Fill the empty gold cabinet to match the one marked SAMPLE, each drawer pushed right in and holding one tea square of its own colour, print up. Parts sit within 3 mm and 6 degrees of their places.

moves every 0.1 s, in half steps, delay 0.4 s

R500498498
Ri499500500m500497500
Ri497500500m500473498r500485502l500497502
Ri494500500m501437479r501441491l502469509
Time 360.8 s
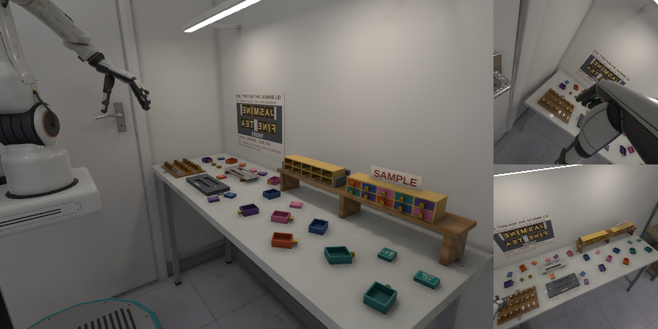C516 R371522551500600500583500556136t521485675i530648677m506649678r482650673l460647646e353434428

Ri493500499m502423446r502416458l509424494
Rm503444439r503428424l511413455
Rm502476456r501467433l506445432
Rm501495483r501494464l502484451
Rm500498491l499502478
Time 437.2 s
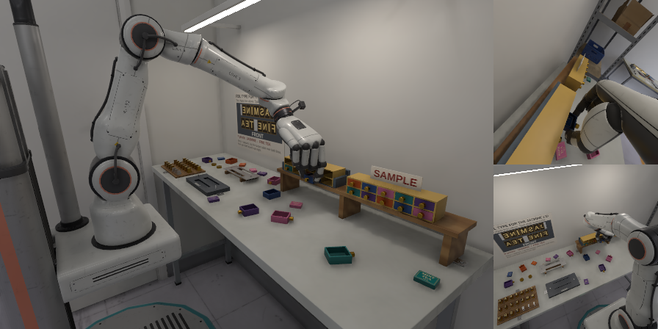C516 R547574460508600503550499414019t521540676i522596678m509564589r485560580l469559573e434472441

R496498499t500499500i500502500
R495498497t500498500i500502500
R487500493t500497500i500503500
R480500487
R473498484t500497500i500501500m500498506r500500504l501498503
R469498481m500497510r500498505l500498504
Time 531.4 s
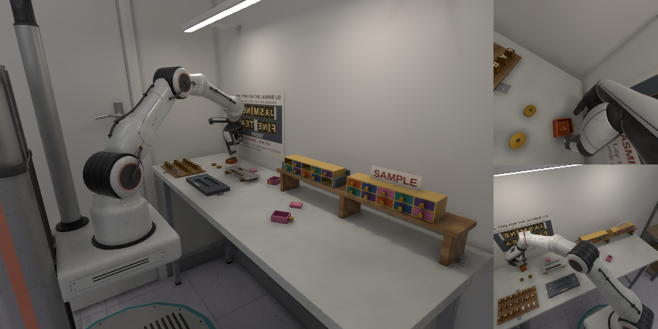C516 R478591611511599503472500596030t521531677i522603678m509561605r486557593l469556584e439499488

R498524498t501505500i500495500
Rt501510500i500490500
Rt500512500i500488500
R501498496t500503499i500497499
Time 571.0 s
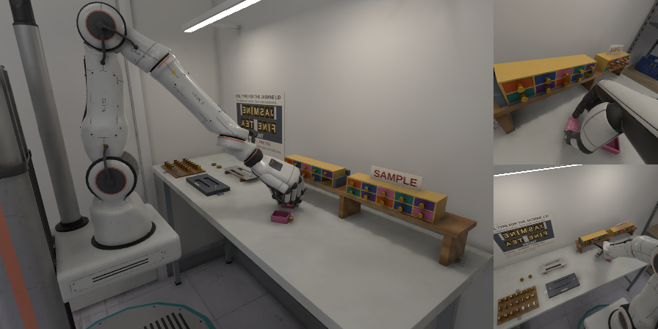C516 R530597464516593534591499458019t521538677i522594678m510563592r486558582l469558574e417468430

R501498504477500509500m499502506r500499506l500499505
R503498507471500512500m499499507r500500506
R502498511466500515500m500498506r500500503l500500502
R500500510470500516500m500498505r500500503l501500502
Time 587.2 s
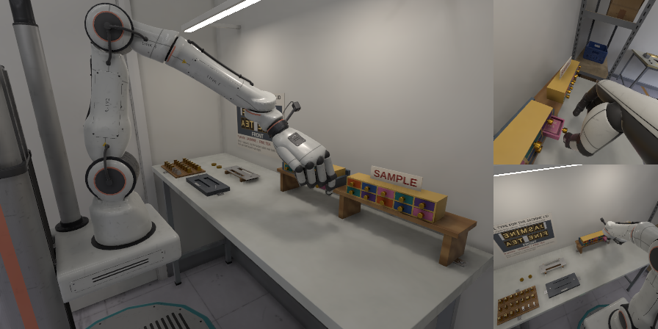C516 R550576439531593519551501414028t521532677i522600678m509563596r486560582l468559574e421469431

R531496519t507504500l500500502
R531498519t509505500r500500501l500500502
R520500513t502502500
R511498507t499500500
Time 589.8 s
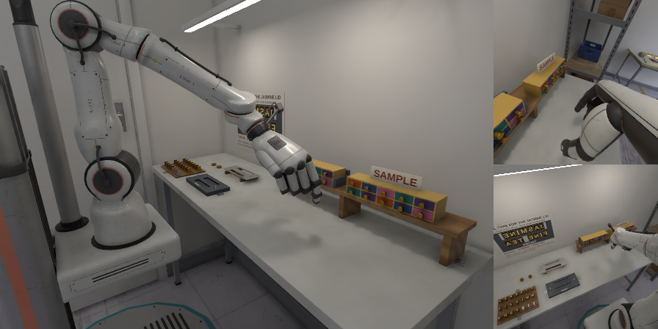C516 R535576429531593519551500414049t521518676i521614678m509561605r486557593l470556585e405468427

hold
hold
hold
hold
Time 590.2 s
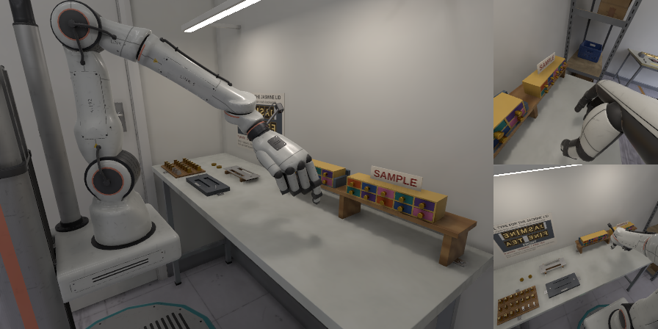C516 R535576429531593519551500414049t521518676i521614678m509561605r486557593l470556585e405468427

hold
hold
hold
hold
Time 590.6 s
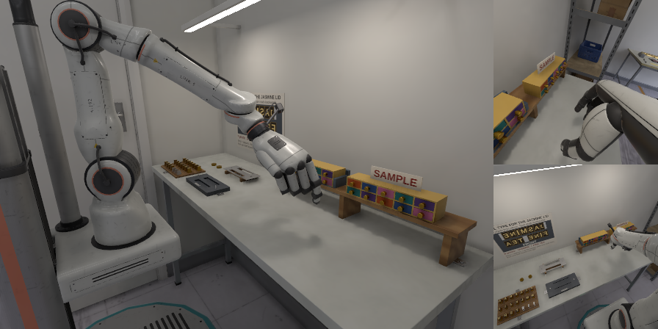C516 R535576429531593519551500414049t521518676i521614678m509561605r486557593l470556585e405468427

done
